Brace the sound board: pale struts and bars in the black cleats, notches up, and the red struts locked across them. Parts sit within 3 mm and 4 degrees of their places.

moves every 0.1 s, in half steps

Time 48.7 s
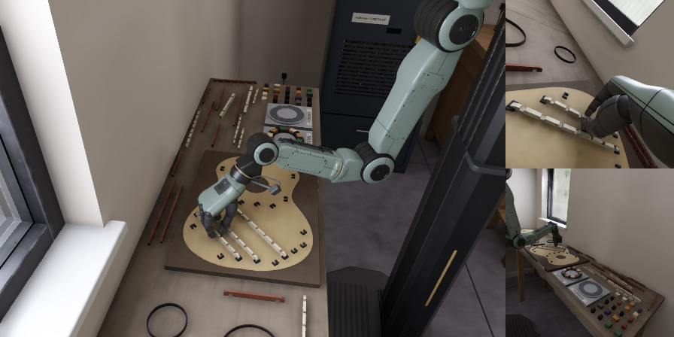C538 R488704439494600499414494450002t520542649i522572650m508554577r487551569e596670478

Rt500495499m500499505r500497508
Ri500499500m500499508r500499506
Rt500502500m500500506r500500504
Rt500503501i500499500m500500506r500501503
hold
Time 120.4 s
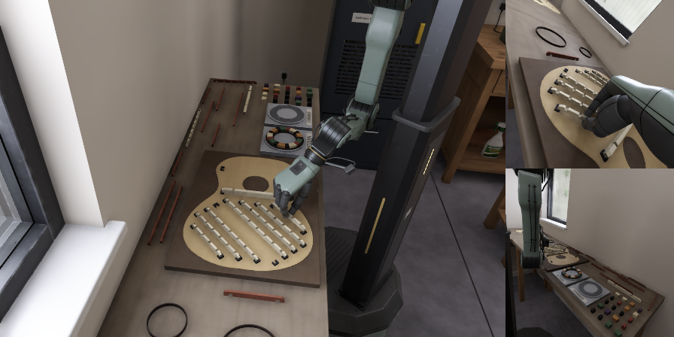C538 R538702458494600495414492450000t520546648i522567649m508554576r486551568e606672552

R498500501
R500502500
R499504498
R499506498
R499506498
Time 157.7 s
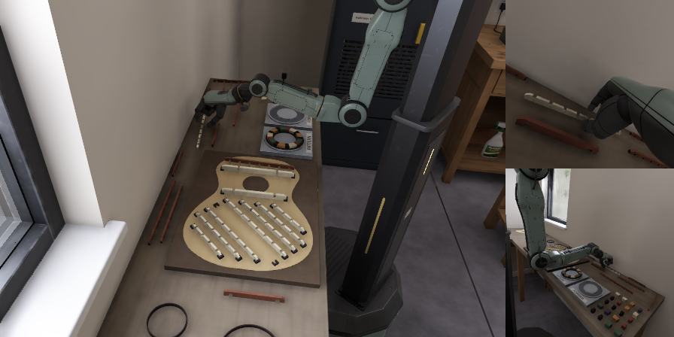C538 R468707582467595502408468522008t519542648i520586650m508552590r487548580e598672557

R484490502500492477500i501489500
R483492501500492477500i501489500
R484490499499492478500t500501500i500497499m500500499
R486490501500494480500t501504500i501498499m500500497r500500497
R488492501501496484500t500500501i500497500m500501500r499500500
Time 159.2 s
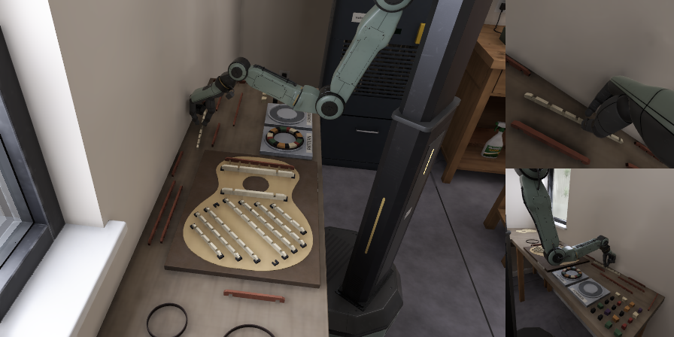C538 R463707582493600500401493514000t519543649i522571651m508553589r486548580e580668561

R502528499t500499500
R500518500
R501508502
hold
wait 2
Rt500503500i500495500
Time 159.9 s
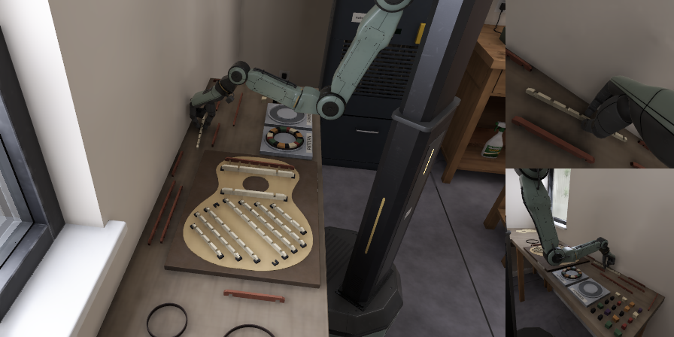C538 R464710582493600501401493514000t520542649i522571651m508553589r486548580e580669561

R500502500t500505500i501494500
Rt500505500i501493500
hold
Rt500504498i500495498m500500499r500500499
Rt501508497i501491496m500500496r500500496
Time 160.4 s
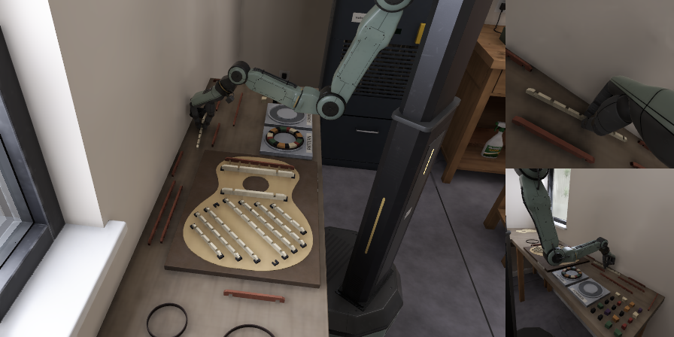C538 R464710582493600501401493514000t519544649i522566651m508553589r486548580e580669561

R500498500t501509497
R500492500m500500496r500500496
R501482502m500500496r500500497
R503472500i501491498m500500496r500500497
R506464488500498500500m500500496r500501497
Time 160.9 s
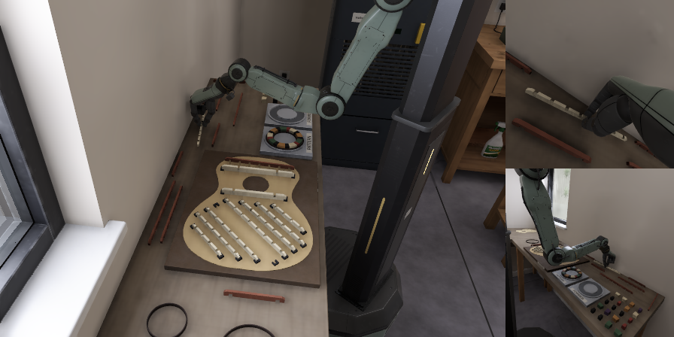C538 R464706582493600501401493514000t519545649i522566651m508553583r486548574e580669561

R510454467500496500500
R518452444500494500500m500500496r500501497
R525454421499490498500
R530464407499488498500m500500497r500501497
R532480400500488500500m500501498
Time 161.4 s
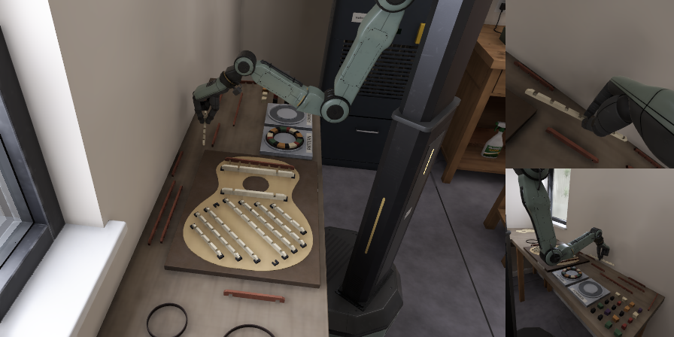C538 R469694565493600501400493507000t519545649i522565651m508553577r486550569e583670557

R532492397500486500500
R532496397499484498500r500501499
R532498397499484498500
R533502395499484498500
R532502397497484500500
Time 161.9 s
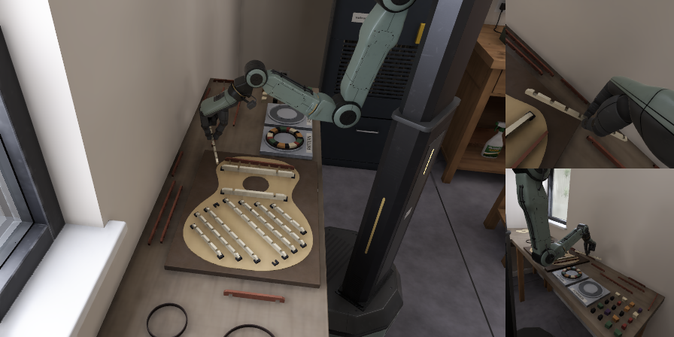C538 R478693536493600501400493493000t519545649i522565651m508554576r486551568e591671552

R532500397497484500500
R532502397499482498500
R532502397499482498500
R532502397497484500500
R532500397497482500500
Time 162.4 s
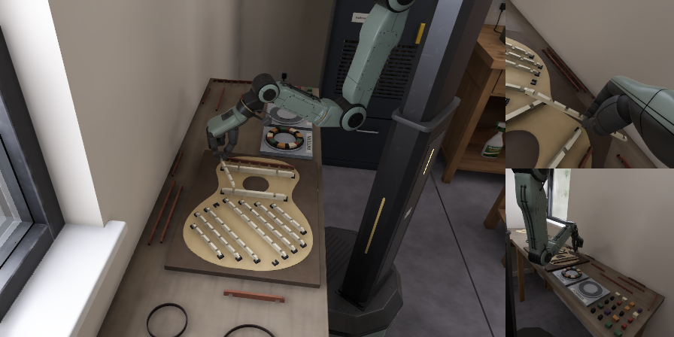C538 R487693507493600499403493477000t519545649i522565651m508554576r486551568e593671548

R532500397499482498500
R532500397499484498500
R532500397497484500500
R532500397498484501500
R532500397500484500500
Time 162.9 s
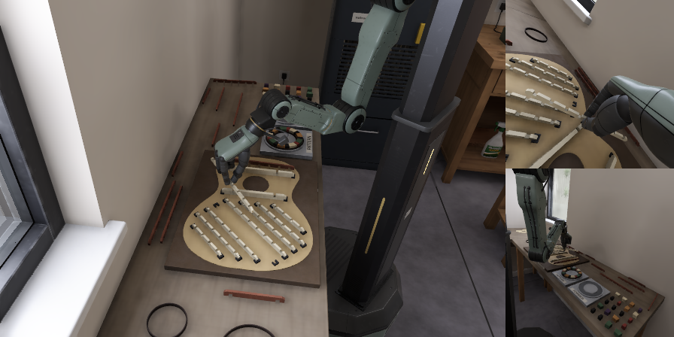C538 R496693478494600498408494462000t519545649i522565651m508554576r486551568e590670542

R532500397499486498500
R532504400497486500500
R531510399497488500500
R528520408499490498500
R525528423499490498500
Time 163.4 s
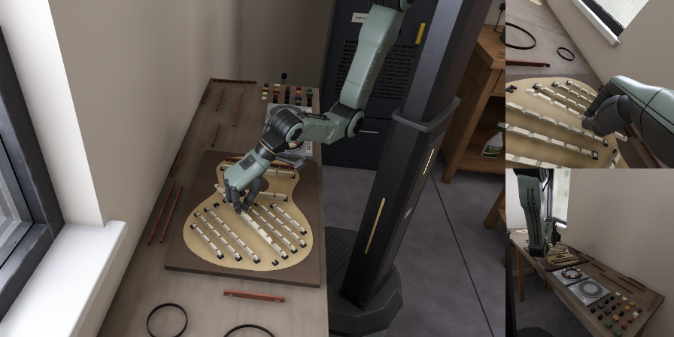C538 R505696450495600498413494451000t519545649i522565651m508554576r486551568e586668531

R517534449
R509532478498498501500
R502522496
R498510501
R498502501
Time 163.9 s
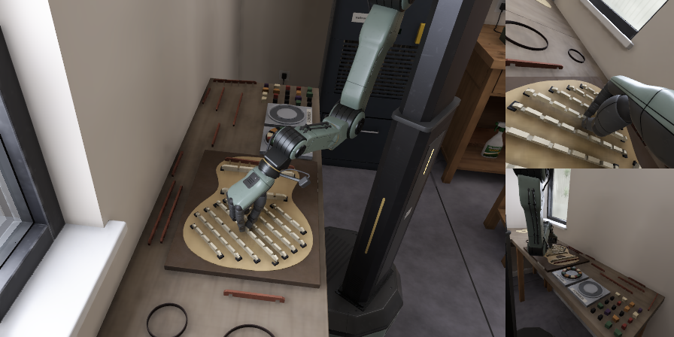C538 R507703443495600497414494449000t519545649i522565651m508554576r486551568e587667529

hold
hold
hold
hold
R500500503
Rt502508498
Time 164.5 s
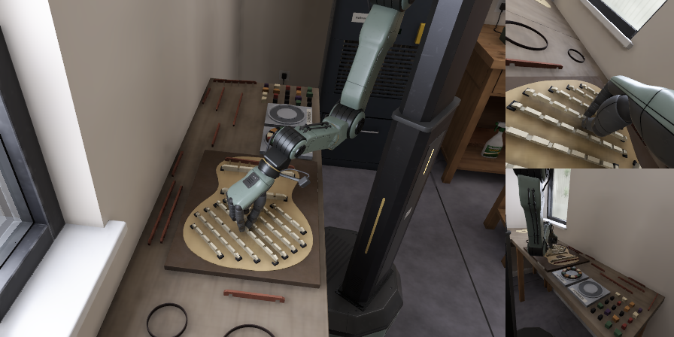C538 R507703443495600497414494449000t519545649i522565651m508554576r486551568e587667529

hold
hold
R499498498497500502500
R499498498495500504500
R500498500
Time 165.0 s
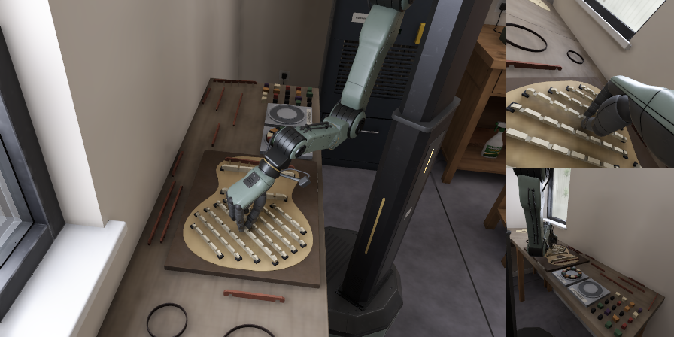C538 R507703443493600495414492449000t520545649i522565651m508554576r486551568e587668530

R499498498498500501500
R499500498
R499504498
R499506498
R499506498
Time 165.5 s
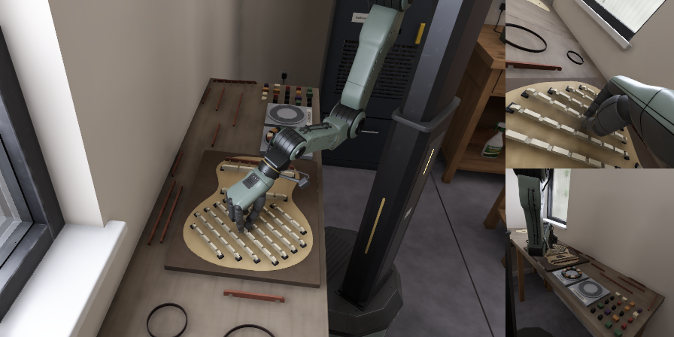C538 R506703442493600495414491449000t520545649i522565651m508554576r486551568e587668530

R500508500
R501508502
R501508502
hold
hold
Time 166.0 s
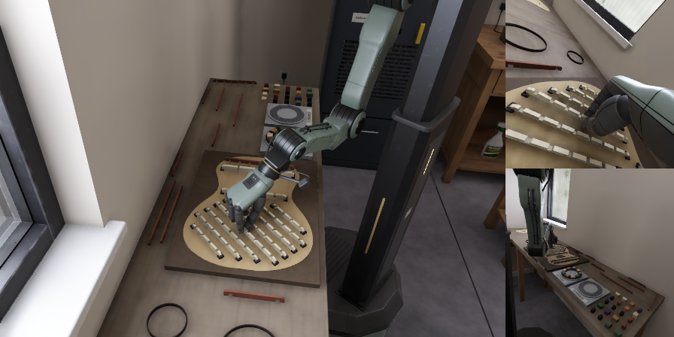C538 R506704443493600494414491449000t520545649i522565651m508554576r486551568e587668530

hold
R500500500
R500494500
R500492500
R500492500
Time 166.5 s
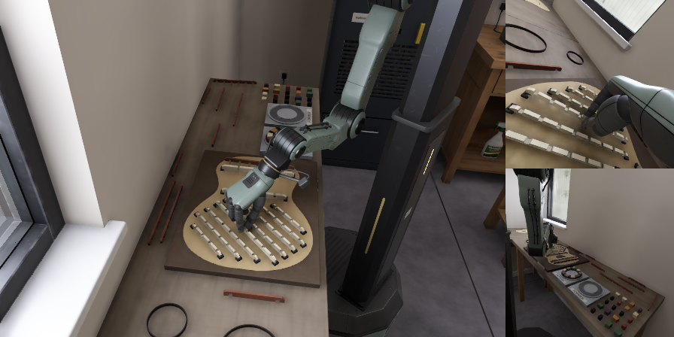C538 R506703443493600495414491449000t520545649i522565651m508554576r486551568e587668530

hold
hold
hold
R501500502502498499500
R502500503
R502500503502498499500
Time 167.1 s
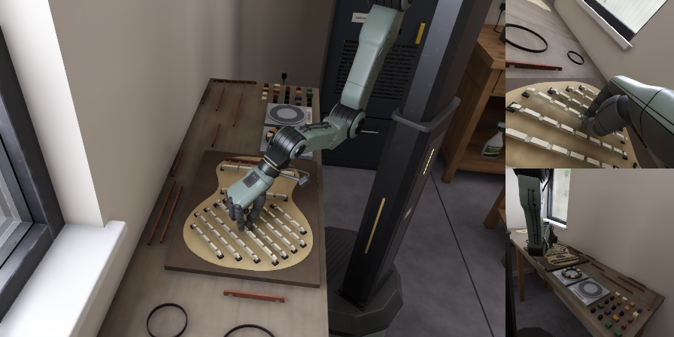C538 R506702443493600495415492448000t520545649i522565651m508554576r486551568e587667530

hold
R499502498
R498506497
R499506498
R499506498
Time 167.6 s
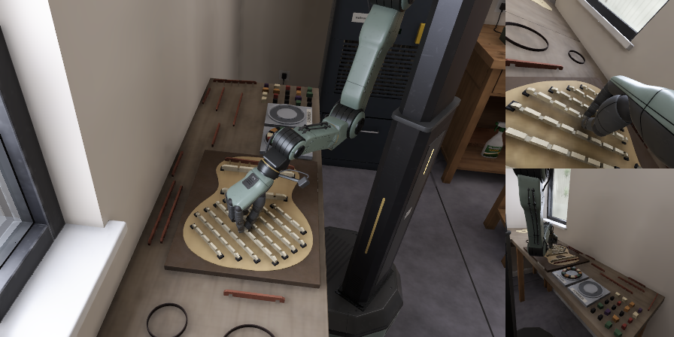C538 R506703443494600496415492448000t520545649i522565651m508554576r486551568e587667530

R500508500
R501506502
R501504502
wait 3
R498502501
R498502501503500500500
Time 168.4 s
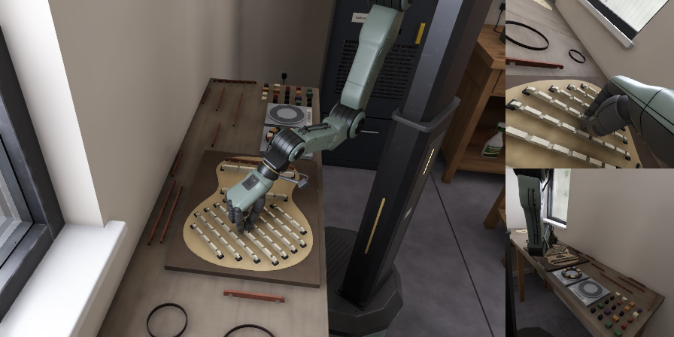C538 R506704443494600496415492448000t520545649i522565651m508554576r486551568e587667530

R500502500504500502500
hold
hold
Rt502506498i501493497
Rt500502499i500498499
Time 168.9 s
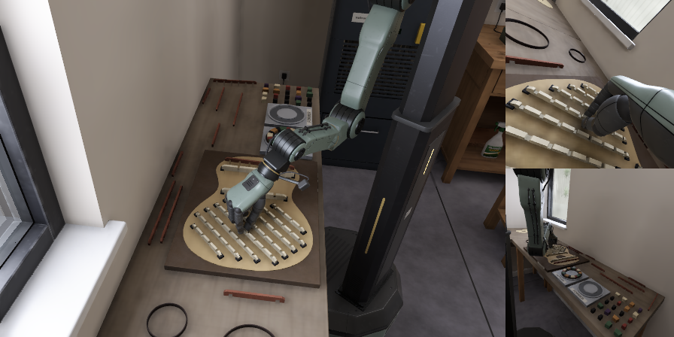C538 R506705443493600497415493447000t520545649i522565651m508554576r486551568e587667529

Rt500499500i500501500
hold
Rt500498500
Ri500501500
Rt500496500i500503499
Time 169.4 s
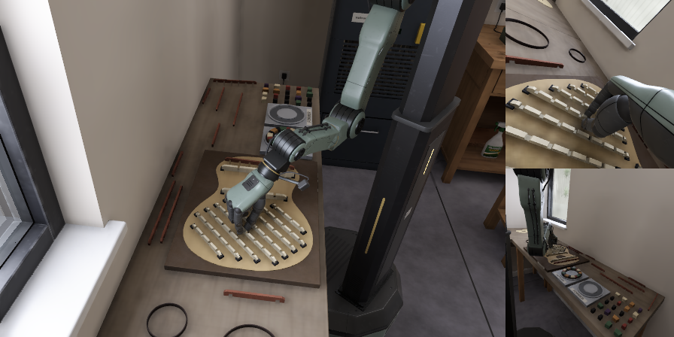C538 R506705443493600497415493447000t520544648i522568651m508554576r486551568e587667529

Rt500492500i499507499m500499503r500499503
Rt500491501m500497505r500498507
Ri499503500m500499509r500497508
Rt499494501m500501506r500498507
Rm500500504r500499505
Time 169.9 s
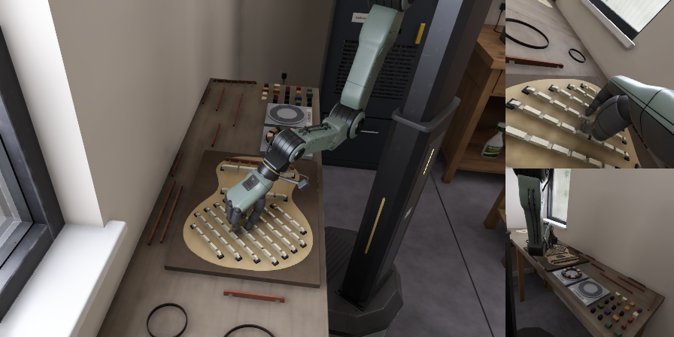C538 R506704443493600497415493448006t520538648i521573650m508553585r486548577e587667529

Ri500499500m500500503
Rm500500503
Rm500500503r500500501
R501500502t499499501i500498500m500500503
R501494502t500503501
R500488500t500503499i500496499m500501500
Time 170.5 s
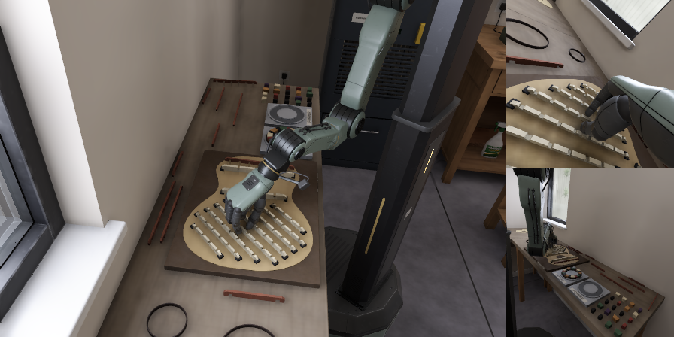C538 R506704443493600498415493448005t519537649i521571650m508552590r486548579e587667529

R500480500t501509498i501492498m500500497r500501497
R500472503t500503500i500501500m500501500r500501500
R497462522500504500500i500503501m500500501r500500501
R496456548500510500500
R495466576500514500500
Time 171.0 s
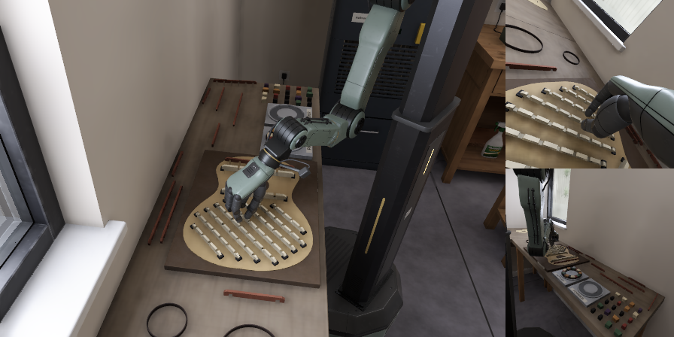C538 R506695448493600497413492451000t520542649i522570650m508553589r486548580e587668531

R494480598502518499500
R494490608502522499500
R492498609502524499500
R492500609502526499500
R492500609502526499500
